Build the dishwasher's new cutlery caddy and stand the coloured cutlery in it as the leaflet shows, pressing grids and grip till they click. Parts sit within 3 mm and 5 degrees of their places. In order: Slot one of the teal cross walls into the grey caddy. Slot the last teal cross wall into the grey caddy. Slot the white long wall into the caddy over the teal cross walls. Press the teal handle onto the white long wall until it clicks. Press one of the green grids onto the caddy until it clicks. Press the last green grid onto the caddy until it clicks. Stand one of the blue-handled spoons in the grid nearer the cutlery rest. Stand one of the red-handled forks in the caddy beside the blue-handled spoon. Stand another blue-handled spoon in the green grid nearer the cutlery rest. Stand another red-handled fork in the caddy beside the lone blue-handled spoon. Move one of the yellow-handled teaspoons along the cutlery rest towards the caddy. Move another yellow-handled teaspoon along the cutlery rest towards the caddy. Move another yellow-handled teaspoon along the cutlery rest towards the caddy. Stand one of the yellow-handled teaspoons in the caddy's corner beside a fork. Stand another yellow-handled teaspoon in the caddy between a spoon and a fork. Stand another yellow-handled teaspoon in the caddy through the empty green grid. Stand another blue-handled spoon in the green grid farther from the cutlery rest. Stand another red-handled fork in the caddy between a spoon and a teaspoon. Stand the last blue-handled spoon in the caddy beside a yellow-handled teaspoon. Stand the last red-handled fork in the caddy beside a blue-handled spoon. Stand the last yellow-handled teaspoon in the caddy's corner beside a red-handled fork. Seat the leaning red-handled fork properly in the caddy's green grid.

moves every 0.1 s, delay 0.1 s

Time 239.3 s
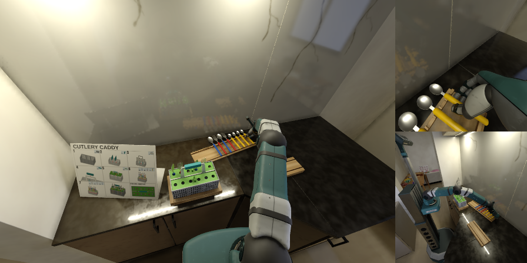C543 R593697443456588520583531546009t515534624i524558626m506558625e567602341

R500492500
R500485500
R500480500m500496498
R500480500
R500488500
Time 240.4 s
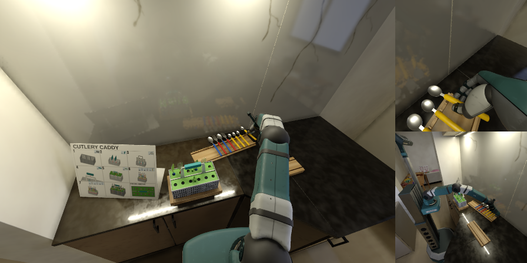C544 R592688442456588520583531546008t515535624i524558626m507558625e566594340

R470490487500502503500
R461500483499502504500
R457504481499502505500
R454504481499502505500
R453502480498502505500
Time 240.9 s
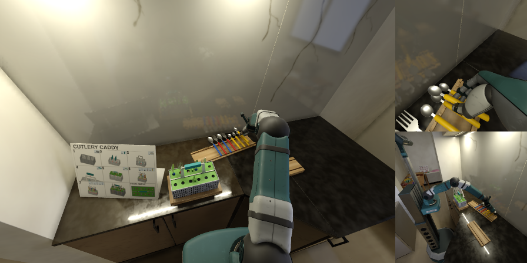C544 R573686434451584522583537542008t515535624i524558626m507558625e557580337

R453500480498503505500
R453499480498503505500
R453499480497502505500
R453500481497502505500
R453501480498502504500
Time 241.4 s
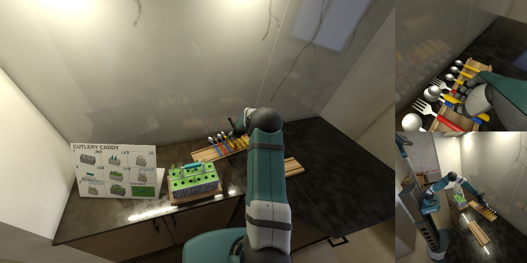C543 R548686423444580522581546537008t515535624i524558626m507558625e546571333

R453502480498501504500
R452502481497501504500t503508498
R452502481497501504500
R452500480497500504500
R454498481497500503500
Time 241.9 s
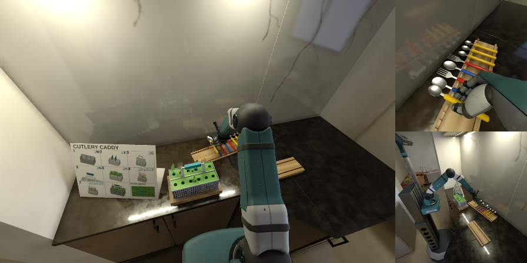C544 R522687412439576520578554533008t516535624i524558626m507558625e535566330

R455496482498500503500
R460499483498499503500
R468503486498499502500
R479508492
R489511496
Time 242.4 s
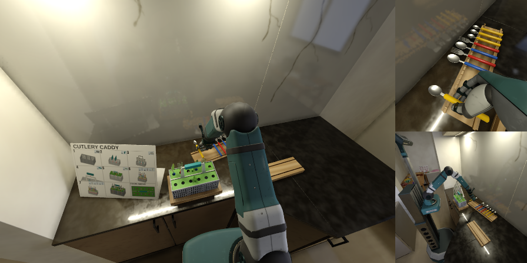C543 R501687404435574517575559531008t516535624i524558626m507558625e526565328

R495507498
hold
R500500500
hold
hold
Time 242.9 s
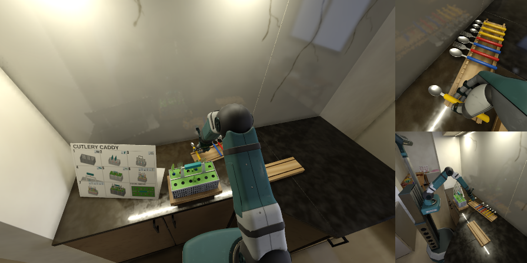C544 R499689403435574516575559531008t516535624i524558626m507558625e525566328

hold
R502508497501499500500
R502517496502498500500
R501517498502499500500
R501512499
R501506499
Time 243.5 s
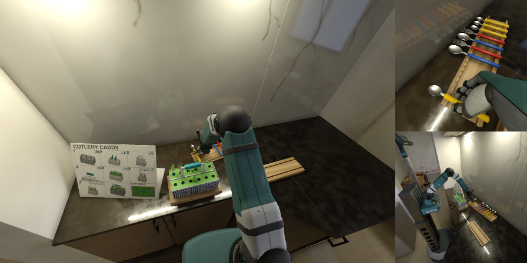C544 R500696402435574517574558534008t516535624i524558626m507558625e525569330

Rt501507498i499496499m499497499
Rt500502500i500499500m500499500
Rt500499500i500501500m500501500
Rt500497500i500503500m500503500
Rt500496500i500504500m500504500
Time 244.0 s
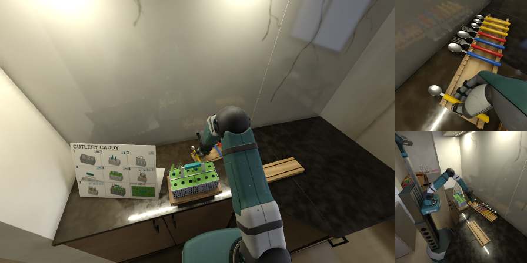C543 R500696402435574517574558534010t515534625i525559626m507559625e525570331

hold
Ri500503500
hold
hold
Ri499500500
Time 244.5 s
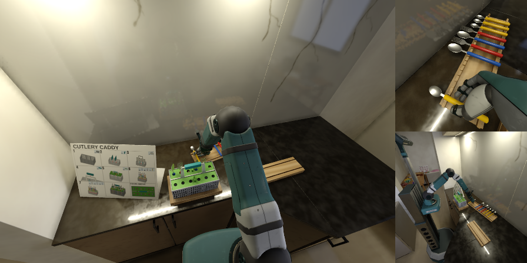C543 R500696402435574517574558534018t515530625i524564626m507562625e525570331

Rt500499500i499501500m500502500
R500498500
R500495501
R500490500
R500486500
R500490500
hold
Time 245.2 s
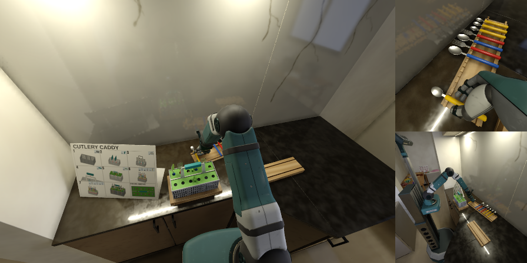C543 R500692402435574517574558534020t515530625i523564626m507564625e525566329

hold
R507490503
R516482506500500499500
R529487512501500498500
R540496518501500497500
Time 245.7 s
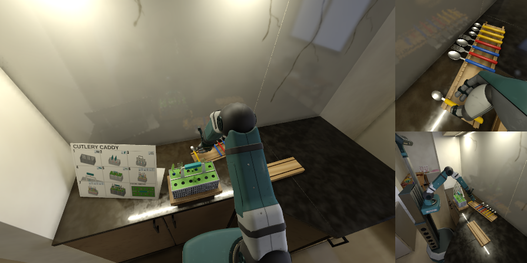C543 R505687404436574517575557534020t515530625i523564626m507564625e529564328

R545500520501500496500
R548500521501499496500
R549498521501499496500
R548496521501499496500
R549495521501498496500
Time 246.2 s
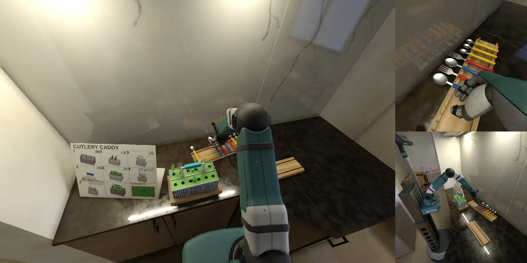C543 R530686415441579518578551535020t515530625i523564626m507564625e541568331

R549496520501497496500
R549498521501497495500
R549500521500497496500
R549500521500497496500
R548499521501497496500
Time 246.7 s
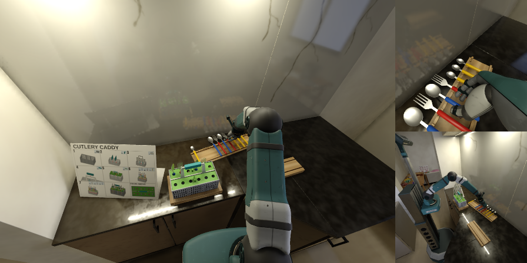C544 R557685426447583515580544540020t515530625i523564626m507564625e553576336

R548496520501497496500
R546494519500498496500
R540498517500498497500
R532504514500498497500
R520509509
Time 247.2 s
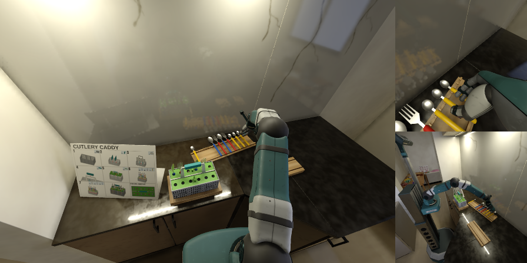C543 R581684437452587512581539544020t515530625i523564626m507564625e563589339

R510511504501500499500
R503508501
hold
hold
hold
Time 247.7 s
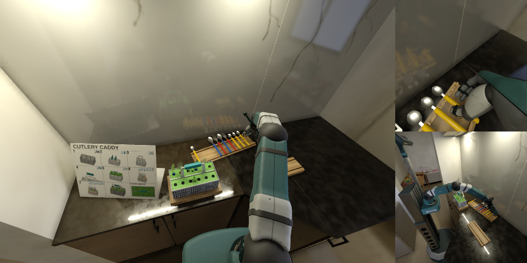C543 R585688438453587512581538545020t515530625i523564626m507564625e564593340

hold
R500511501
R499521502
R499522502
R499515501
R500508500
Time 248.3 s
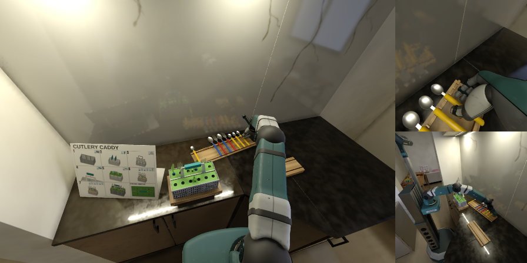C544 R584695439453587512581538545020t515530625i523564626m507564625e564599342

hold
hold
Rt500506500i500493500m500495500
hold
Rt500506500i500492499m500494500
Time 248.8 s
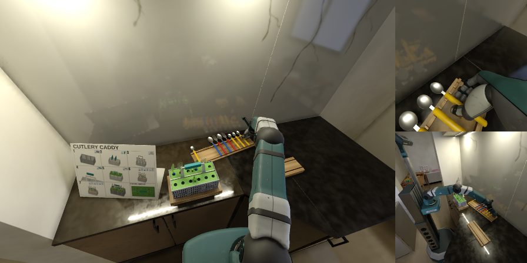C543 R584697439453587512581538545012t515533625i524560626m507561626e564599342

Rt500506500i500492499m500494500
Rt500501499i500497499m500494500
Rt500504499i500497499m499499499
Rt500508497i499496498m499498498
Rt501513496i499495498m499498498
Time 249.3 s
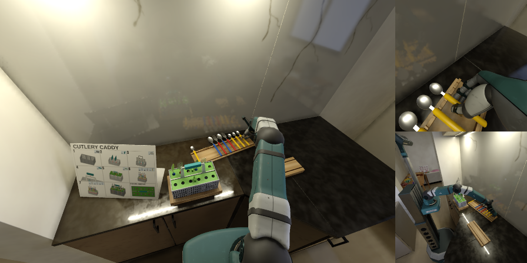C543 R585697439453587512581538545009t515534625i524557626m506557625e564599342

R500499500
R500492500t501510497i499494498
R499484500m500496498
R499480500
R500481500
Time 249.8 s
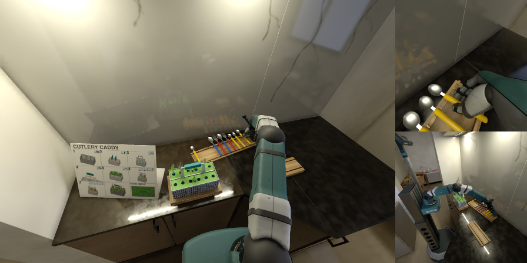C543 R584691439453587512581538545008t515535625i525557626m506558625e564595341

R500488499
hold
hold
hold
hold
R492493497500500501500
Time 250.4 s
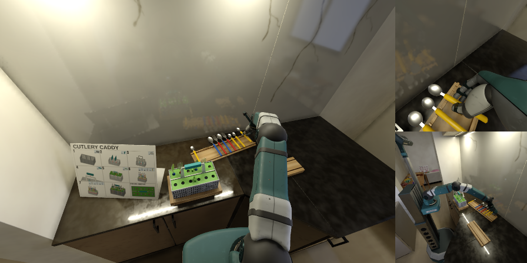C543 R584688439453587512581538545008t515535625i525557626m506558625e564593340

R482487492500501502500
R469492486499502503500
R459502482499502504500
R454505481499502504500
R452503479498502504500
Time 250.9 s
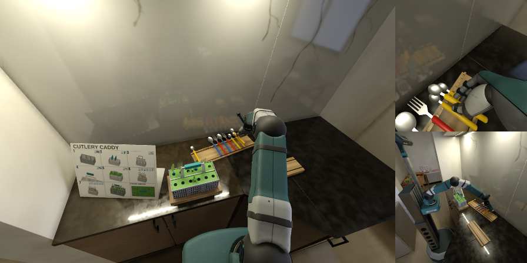C544 R566686431449585513581542542007t515535625i525557626m506558625e556581337

R452501479498502504500
R452500479498503504500
R451500480497503504500
R451502480497502504500
R451503480497502504500
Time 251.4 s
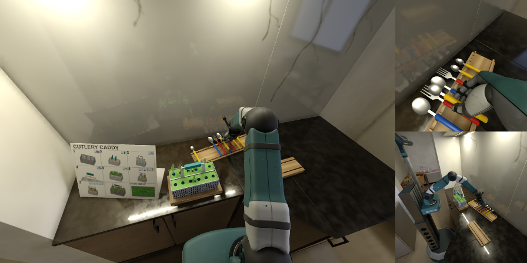C543 R540686420443581513579550536007t515535625i525557626m506558625e544572334

R451503479497501504500
R452500480498500503500
R453498480498500503500
R458499483497500502500
R466502486498500502500
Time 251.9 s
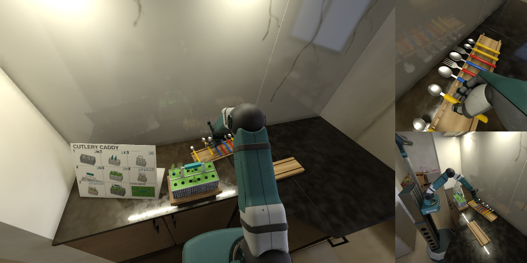C543 R515687410439578510576556533007t515535625i525557626m506558625e532567330

R478507491499500501500
R489511495
R495508498
R498503500t502509498i498493498
hold
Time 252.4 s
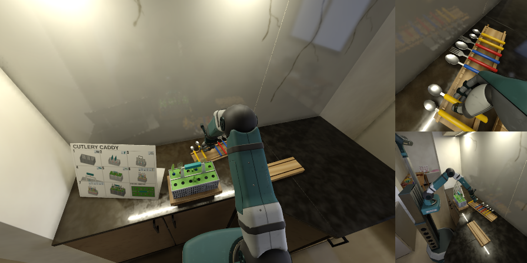C544 R508690407438578509576557532008t515535625i525557626m506558625e529568331

R500499500500500500500
hold
hold
hold
R501507498
R501514497499501500500
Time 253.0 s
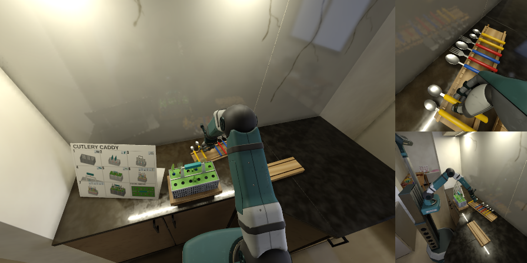C543 R508690407438578510576557532008t515535625i524557626m506558625e529569331

R501514498
R500510499
R500505500
R501502500t502508498i499496498m500497499
Rt501503500i500499500m500499500
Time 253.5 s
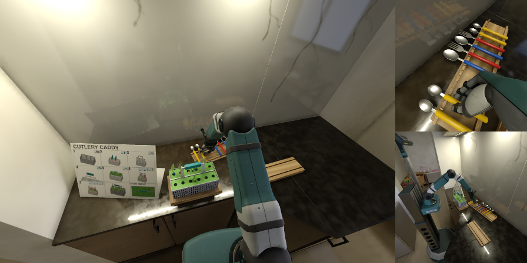C543 R508696406438578509576557531008t515535625i524557626m506558625e529572333

Rt500499500i500501500m500501500
Rt500497500i500503500m500503500
Rt500495500i500505500m500505500
Rt500496499i500506499m500505499
Rt500498499i500504500m500502500
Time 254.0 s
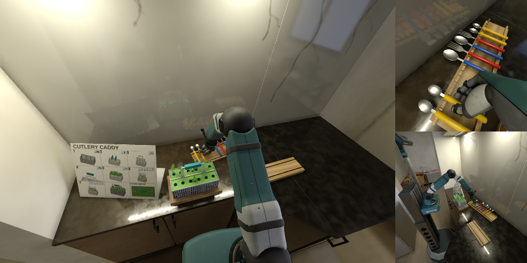C543 R508696406438578509576557531015t515531625i524561626m507562625e529572333

Rt500500499i500501500
Rt500499500i500501500m500501500
R500498500m500501500
R500495500t500499500
R500489500
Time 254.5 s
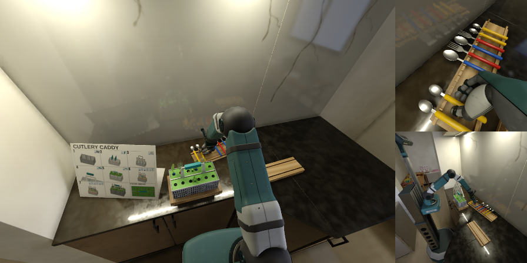C543 R508695406438578509576557531020t515529625i524564625m507564625e529571333

R500485500
R500490500
hold
hold
hold
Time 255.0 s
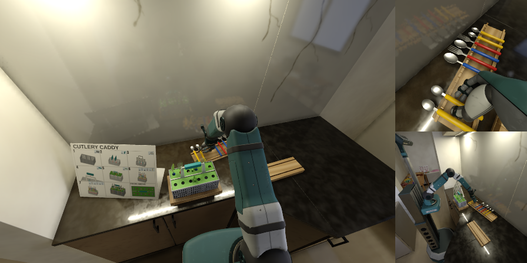C544 R508691406438578509576557531020t515529624i524564625m507564625e529568331

hold
R507489503
R516481507500500499500
R530486513501499498500
R543495519501499497500
R548498522501498497500
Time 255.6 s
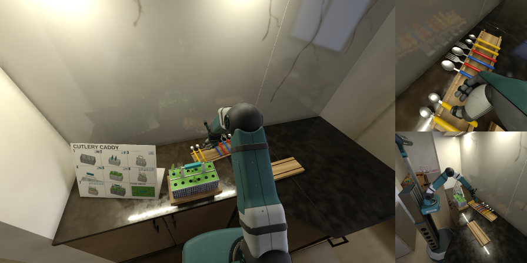C543 R518685410439579509577555532020t515529624i524564625m507564625e536567331

R549496522501497497500
R550495521501497496500
R551495522501497496500
R551498522501496496500
R551500522501496496500
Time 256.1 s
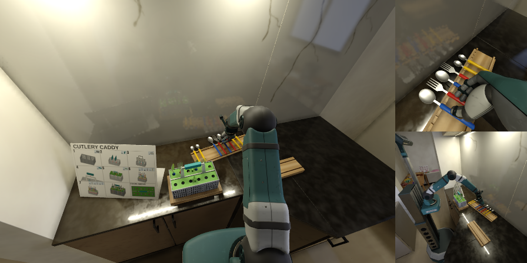C543 R546683422444583507578550537020t515529624i524564625m507564625e548574335

R550497522501496496500
R548495521501496496500
R543497519501497497500
R536502515500498498500
R522509509500499498500
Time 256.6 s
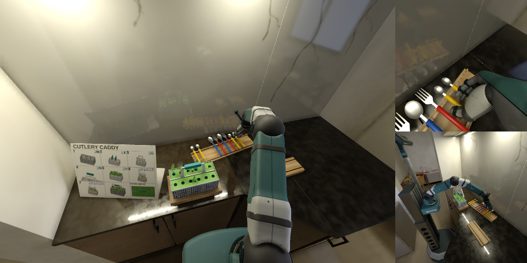C543 R571683433449586504579544543020t515529624i524564625m507564625e559587339

R510513504501499499500
R504508501
R501503500
hold
hold
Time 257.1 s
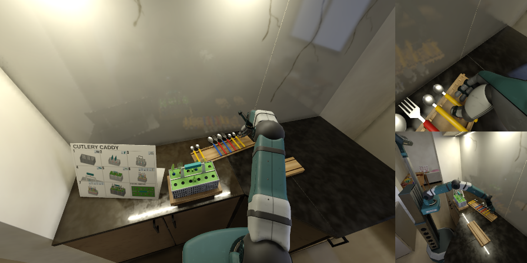C543 R576687435450587503579543544020t515529624i524564625m507564625e560590340

hold
R500511501500501500500
R501523502
R501524502500501500500
R500517501500501500500
